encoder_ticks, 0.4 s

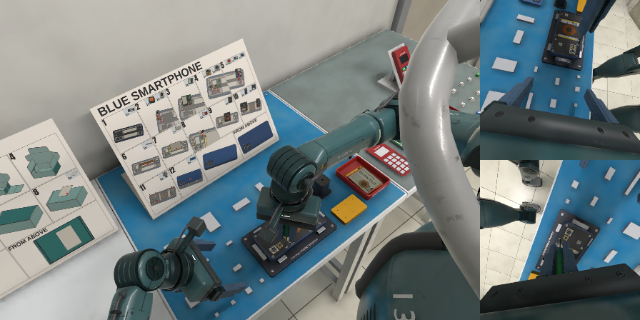R joints 52 37 -70 123 -118 101 144, 337 -117 888, 0 0 -100, 92 40 0, 12. L joints 46 31 -63 97 85 -69 -55, 403 9 867, -16 -62 -76, -97 26 0, 100. Torso joints 424. Base. Camera 151 191 1525, 46 -48 -75, -77 -64 -7
2636,2474,1254,3450,710,3202,3688,12,2566,2405,1336,3153,3018,1260,1427,100,424,0,0,2048

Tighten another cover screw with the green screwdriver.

2704,2491,1180,3453,743,3154,3122,0,2566,2405,1336,3153,3018,1260,1427,100,424,0,0,2048
